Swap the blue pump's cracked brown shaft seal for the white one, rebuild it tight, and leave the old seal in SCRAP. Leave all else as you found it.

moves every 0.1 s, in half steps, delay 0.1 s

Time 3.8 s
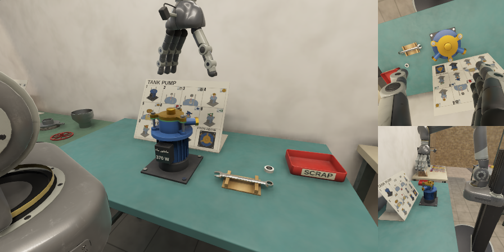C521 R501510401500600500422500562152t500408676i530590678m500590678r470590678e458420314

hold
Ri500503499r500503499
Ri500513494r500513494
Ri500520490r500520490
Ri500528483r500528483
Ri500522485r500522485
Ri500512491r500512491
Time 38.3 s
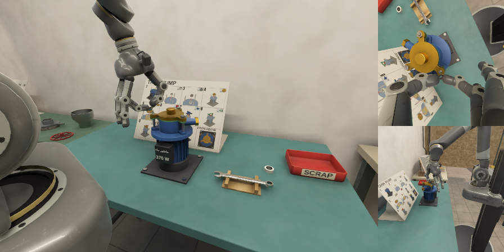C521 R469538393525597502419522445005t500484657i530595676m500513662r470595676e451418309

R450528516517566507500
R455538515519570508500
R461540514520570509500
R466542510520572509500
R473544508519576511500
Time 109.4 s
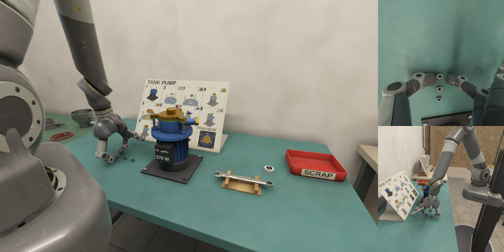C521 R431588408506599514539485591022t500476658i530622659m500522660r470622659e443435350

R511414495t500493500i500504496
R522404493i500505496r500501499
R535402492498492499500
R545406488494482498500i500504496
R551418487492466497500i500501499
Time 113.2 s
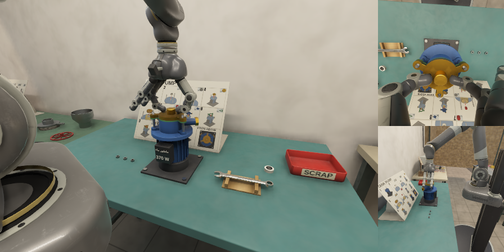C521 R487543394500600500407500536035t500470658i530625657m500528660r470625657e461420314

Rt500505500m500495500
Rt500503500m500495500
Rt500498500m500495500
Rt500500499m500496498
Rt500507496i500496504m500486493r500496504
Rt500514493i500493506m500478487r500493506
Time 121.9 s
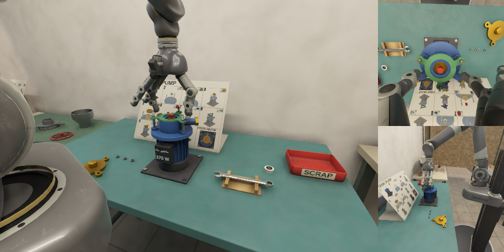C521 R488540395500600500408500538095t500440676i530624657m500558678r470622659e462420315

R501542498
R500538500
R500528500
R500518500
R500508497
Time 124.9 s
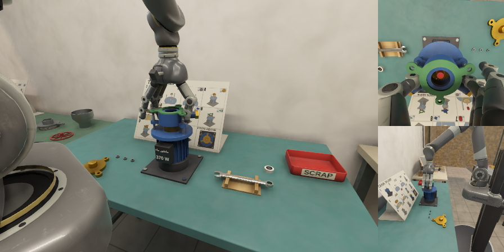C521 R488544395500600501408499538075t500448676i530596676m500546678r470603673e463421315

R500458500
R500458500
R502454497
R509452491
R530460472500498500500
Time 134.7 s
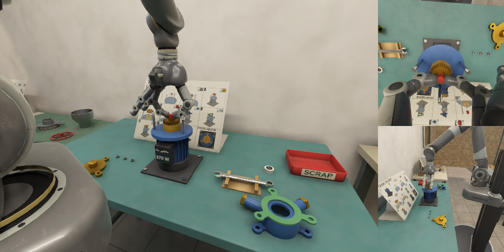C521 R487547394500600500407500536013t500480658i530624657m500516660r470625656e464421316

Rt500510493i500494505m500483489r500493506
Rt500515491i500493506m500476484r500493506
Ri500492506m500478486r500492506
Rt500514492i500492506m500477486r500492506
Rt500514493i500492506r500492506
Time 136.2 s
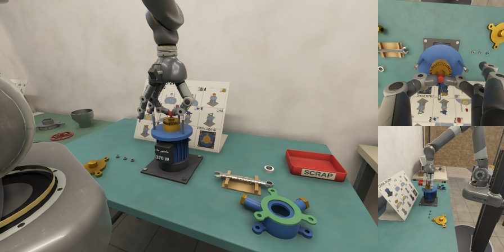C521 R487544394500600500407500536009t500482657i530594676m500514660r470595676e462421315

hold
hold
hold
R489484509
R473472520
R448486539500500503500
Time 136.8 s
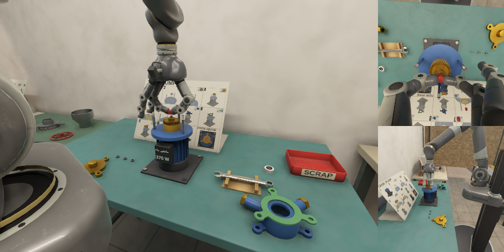C521 R485542395500600500407500536008t500482657i530594676m500514659r470594676e461420315

R428510557502500504500
R421530564501500506500
R419538563503500507500
R422546563504500505500
R424554559504500505500
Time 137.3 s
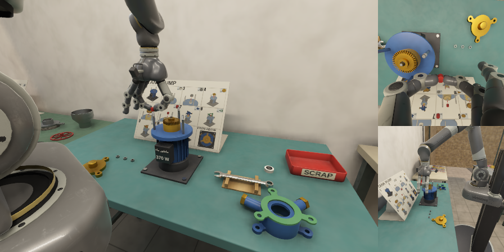C521 R465547411496600501407496537008t500482657i530594676m500514659r470594676e465426329

R428564557504500508500
R434570552504500508500
R441578546505500506500
R449586542505500506500
R460592533505498506500
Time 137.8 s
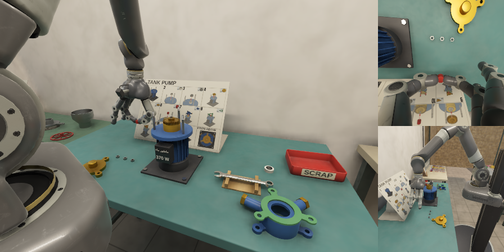C521 R446567426490600503407490537009t500482657i530594676m500514659r470594676e467438350

R472596522504500505500
R484584513
R494566505503500502500
R500544500
R504526498
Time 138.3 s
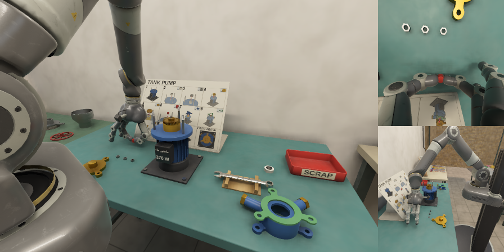C521 R440589430487599504408487536009t500482657i530594676m500514660r470594676e468450362

R503512500
hold
R501500498
hold
Rt500510494m500481488
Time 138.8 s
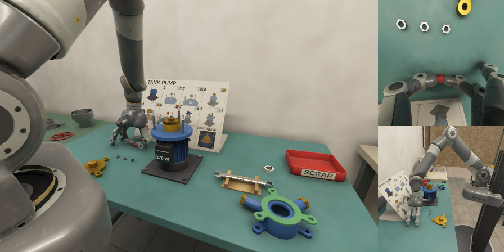C521 R440592430487599505408486536009t500482657i530594676m500514660r470594676e468450363

Rt500504498m500493496
Rt500499500m500501500
Rt500498500m500502500
Rt500497500m500502500
Rt500496500m500503500
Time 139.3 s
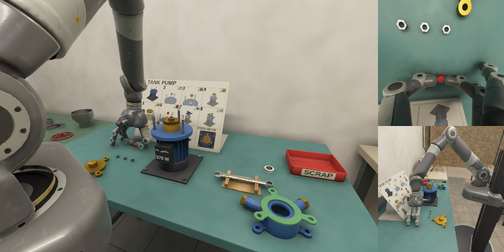C521 R441591430487599505408486536013t500480657i530594676m500517660r470594676e468450363

Rt500493501i500513493m500506500r500513493
Rt500496501i500522488r500517491
Rr500521488
Ri500513492m500501500r500514491
Ri500510492r500511492
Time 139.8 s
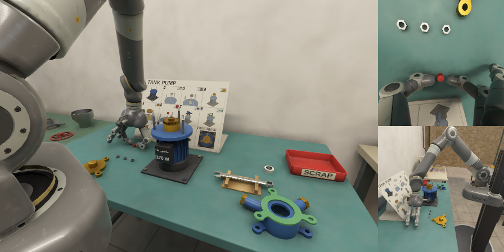C521 R441591430487599505408486536024t500475658i530615664m500523660r470615664e468450363

Ri500509493r500509493
hold
Rr500504497
hold
R500494500m500501500
R501466498t500499500
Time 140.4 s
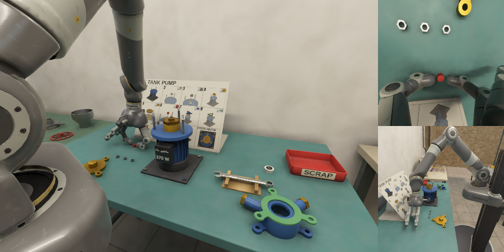C521 R441591430487599505408486536024t500475658i530624657m500523660r470625657e468450363

R505432496
R518410485500500497500
R534404472498500496500
R549406461496500495500
R558412455496500495500
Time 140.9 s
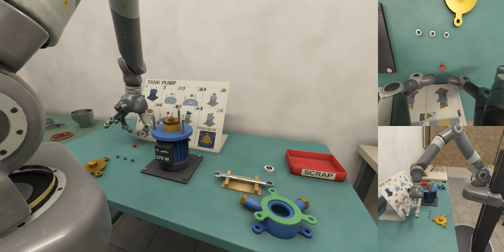C521 R446570426489599505408488536026t500474658i530624657m500523660r470625657e468436346

R564420450496500495500
R567426447495500494500
R572430443495500494500
R575434442495500494500
R577440439496500492500
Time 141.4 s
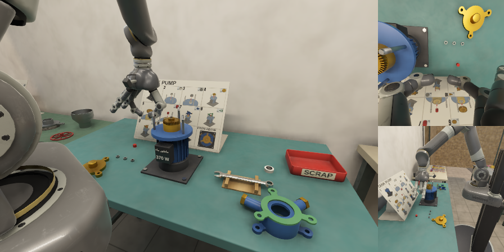C521 R463551413494600503407493536026t500474658i530624657m500524660r470625657e466426329

R578446437495500494500
R580454439496500495500
R576468441496500495500
R550500460
R524526483
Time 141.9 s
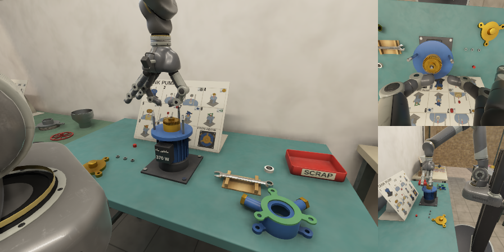C521 R484537396499600501407499536026t500474658i530624657m500524660r470625657e460420312

R508526496
hold
hold
hold
R502500501
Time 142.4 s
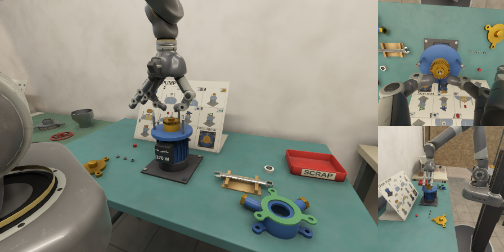C521 R487541393500600500407500536026t500474658i530624657m500523660r470625657e462420313

hold
hold
R500504500
R502510501
R502520501
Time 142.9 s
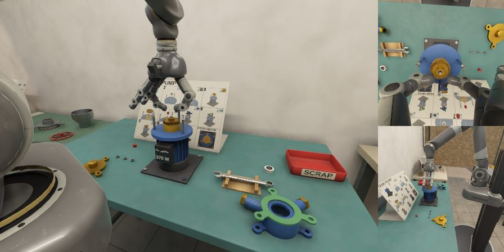C521 R487542394500600500407500536026t500474658i530624657m500523660r470625657e462420314

R500530500
R498528499
R500518497
R501508498
hold
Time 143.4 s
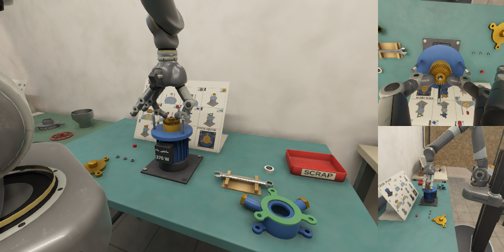C521 R487548394500600500407500536026t500474658i530624657m500523660r470625657e465421316

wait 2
Rt500506500m500495500
hold
Rm500495500
Rt500503500m500495500
Rt500503500m500495500
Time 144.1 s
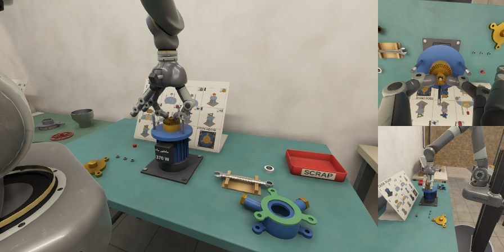C521 R487548394500600500407500536017t500479658i530624657m500519660r470625657e465421316

Rt500503500m500495500
Rt500501499m500496498
Rt500501498i500498502m500495497r500498502
Rt500503498i500497503m500493497r500497503
hold
Rt500504498i500497502r500497502
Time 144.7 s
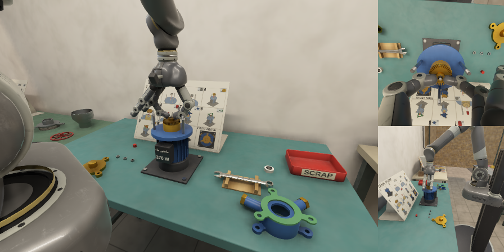C521 R487548394500600500407500536012t500480658i530623659m500515660r470623658e465421316

Rt500505498i500498502m500493497r500497502
Rt500505497i500498502m500492496r500497502
R500490500t500506497i500495504r500494504
R500470500i500498502m500491496r500494505
R499454502t500507496i500499501m500490495r500495504
R496450502i500502498m500489494r500496503
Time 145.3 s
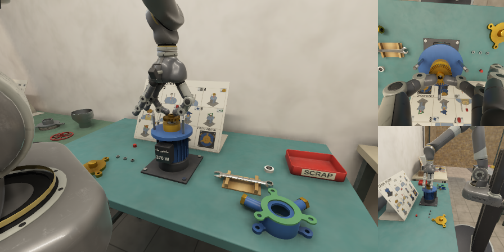C521 R487542394500600500407500536012t500480658i530616665m500515660r470614665e462420314

R480458518
R454470538t500509495i500499500m500487493r500497502
R431490554499500502500i500496503r500497502
R420512561t500510495i500494504m500486493
R420534561i500493505m500485492r500497502
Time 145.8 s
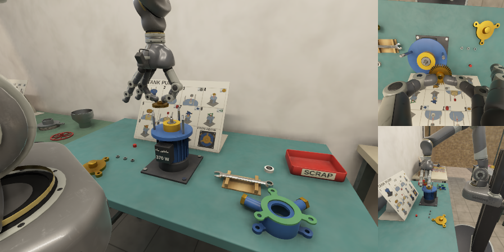C521 R473537405500600500407500536012t500480658i530613666m500515661r470610668e462421318

R425552558502500501500
R436568550502500504500t500511494i500495503m500483491r500497502
R446582543
R457594533503500502500t500512493m500482490r500497501
R468600524i500498501m500481489r500497501e507538566
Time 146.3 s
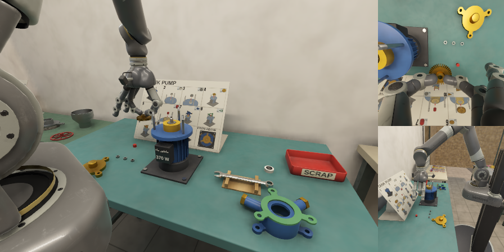C521 R456557418498600500407498537011t500480659i530606670m500515661r470606671e467431338

R479602517503498502500e507540563
R486604510t500513492i500497502m500480488r500498501
R494596505503500502500
R499576502t500514491i500497502m500479487r500498502
R501552498
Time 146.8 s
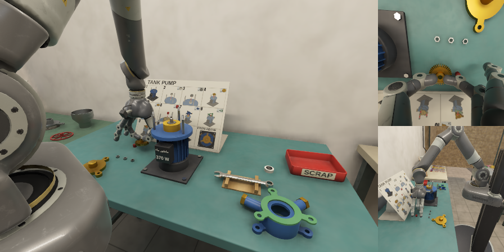C521 R452582421496600500407497536011t500480659i530603672m500515661r470603672e468441353

R501532498t500515490i500497501m500478485r500497502
R501516498
R501506498t500516490i500497501m500476485
Ri500498501m500476484r500497501
Rt500517489i500497501m500475483r500497501
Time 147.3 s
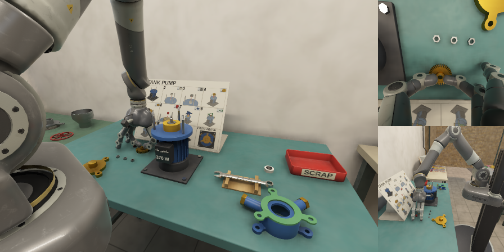C521 R452589421496600501407496536011t500480659i530599674m500515661r470600674e469445357

Ri500497501m500474482r500497501
R501500498t500509495i500499500m500486492r500499500
Rt500499500i500502499m500499500r500502499
Rt500498500m500501500
Rt500497500m500503500
Rt500496500m500505500
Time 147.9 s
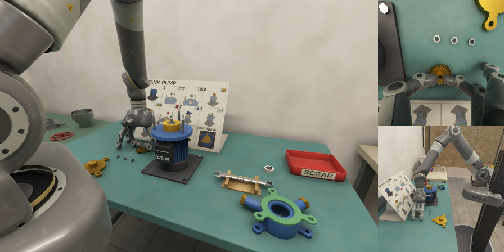C521 R452589421496600501407496536012t500479659i530598674m500515661r470599674e469445357

Rt500494500i500511494m500509500r500511494
Rt500496499i500515492m500507499r500518489
Ri500516490m500504499r500519488
Ri500514491r500514490
Ri500512491r500509493
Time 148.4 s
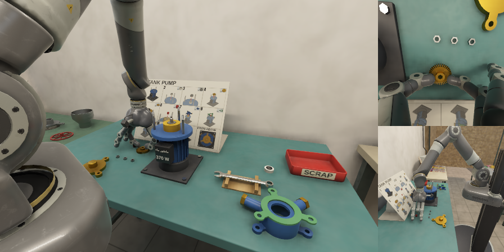C521 R452589421496600501407496536026t500474658i530612667m500524661r470615665e469445357

hold
Ri500504496r500503497
hold
Rr500501499
Rr500504496
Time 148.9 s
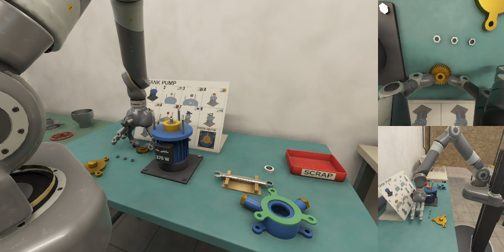C521 R452589421496600501407496536026t500474658i530624658m500524660r470621660e469445357

R500484500t500492500m500508500
R500454500t500487505m500517509r500504496
R504424498t500485511m500516511r500504496
R507404493t500487511m500512509r500503497
R515396489498500499500m500505504
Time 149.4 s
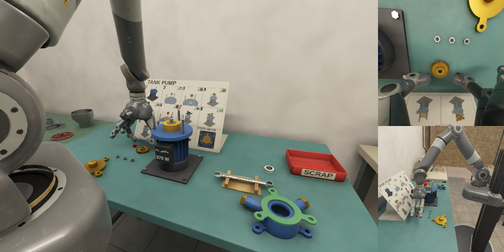C521 R453576421497600502407496536055t500461665i530624657m500540670r470622659e468437348

R521396483t500495504
R530400477498500499500t500496503
R542408468t500499500
R549416461497500498500t500502498
R559426454r500503497
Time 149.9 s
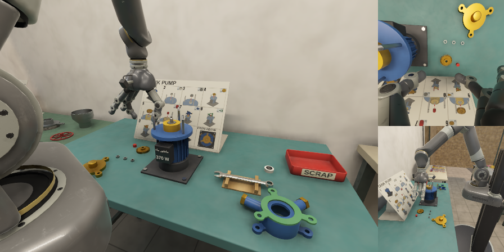C521 R461549414498600502407497536066t500453672i530624657m500543672r470621660e464425328

R568438448t500502499
R577452442497500498500
R580470439r500503497
R580490439
R562512453
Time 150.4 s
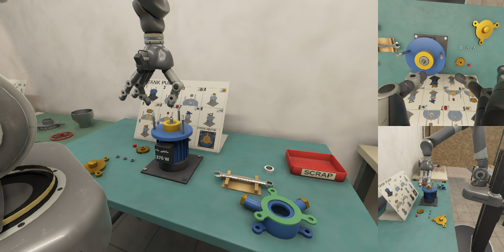C521 R481535398499600501407499536064t500456670i530624657m500543672r470620661e460420312

R532532476r500503497
R509532494
R503516500r500503497
Rr500507494
Rr500507494
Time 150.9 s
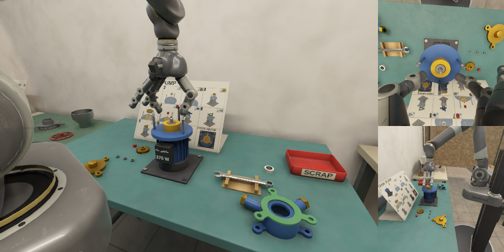C521 R487541394499600500407499536064t500455670i530624657m500543672r470618663e462420313

Rr500508493
Rr500503497
hold
hold
R498508499
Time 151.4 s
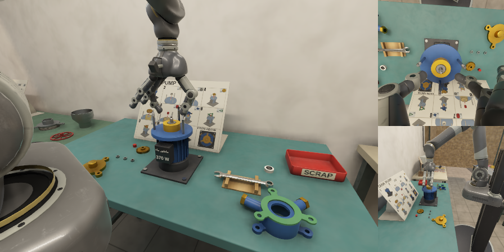C521 R487541394499600500407499536064t500455670i530624657m500543672r470624657e462420313

R498518499
R500536500
R500552500
R500550500
R500534500
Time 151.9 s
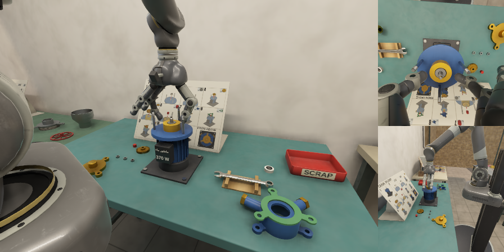C521 R487549394499600500407499536064t500455670i530624657m500543672r470625657e465422317

R500516497
hold
hold
R500500500
Rt500502497m500495494
Rt500505492m500495493
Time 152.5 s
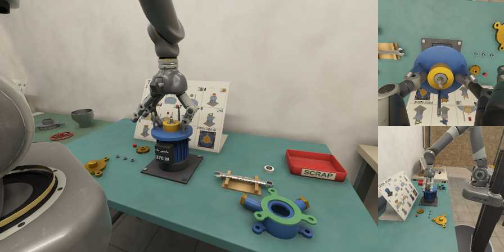C521 R487553393500600500407500536062t500456670i530624657m500541671r470625657e467422319

Rt500505492m500495492
Rm500496493
Rt500500503i500499501m500498501r500499501
Rt500501505i500496504m500495502r500495504
Rt500503505i500493506m500491502r500493506
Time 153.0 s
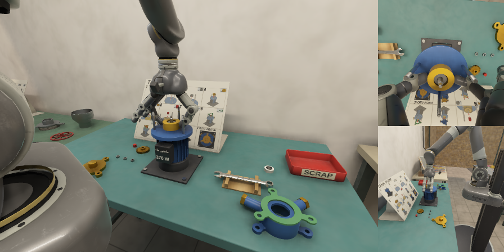C521 R487553394500600500407500536055t500459665i530624658m500538665r470623658e467423319

Rt500504502i500492506m500491499r500492506
Rt500507497i500492506m500491495r500492506
Ri500492506r500492506
Ri500492505m500493496r500492505
Ri500492505r500492505
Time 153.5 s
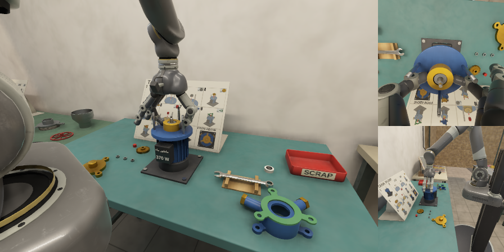C521 R487553394500600500407500536053t500459666i530611667m500536664r470611667e467423319

Ri500492505r500492505
R500496500i500492505r500492505
R500478500i500492505r500492505
R500460500i500492504r500492504
R500452500
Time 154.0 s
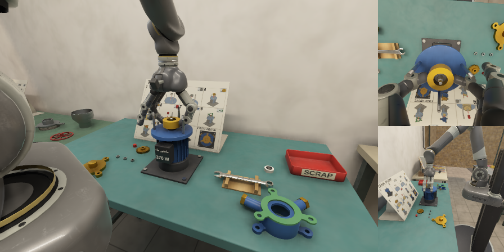C521 R487550394500600500407499536053t500460665i530600674m500536664r470600674e466422318

R500450500
R499446502i500497501r500497501
R489448505
R462456520
R432470535
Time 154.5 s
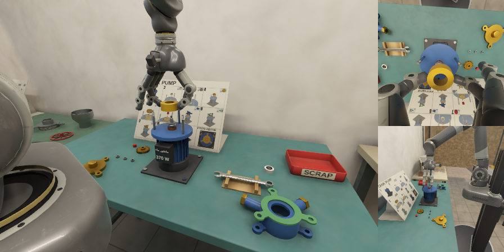C521 R485536394500600501407499536053t500460665i530595676m500536664r470595676e460419312

R414498542499500502500
R406528544500500503500
R407546545
R410554545502500504500
R414562542
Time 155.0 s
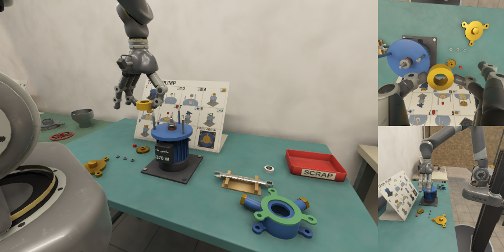C521 R458542408498600500407498536053t500460665i530594676m500536664r470594676e461422323

R416566539502500504500
R419572539
R423576537505500503500
R427580534504500505500
R433582533
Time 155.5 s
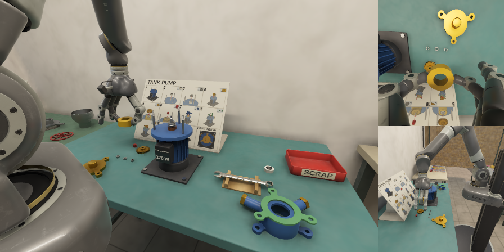C521 R436563418495600501407495537053t500460665i530594676m500536664r470594676e462432343

R439588531503500502500
R450592523
R468584514503500502500
R487568508
R498546503t500506498m500493499
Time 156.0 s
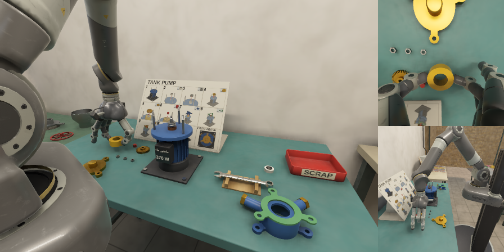C521 R424586424494600501407494537053t500460665i530594676m500536664r470594676e458446361

R502526501
R501512498
hold
hold
hold
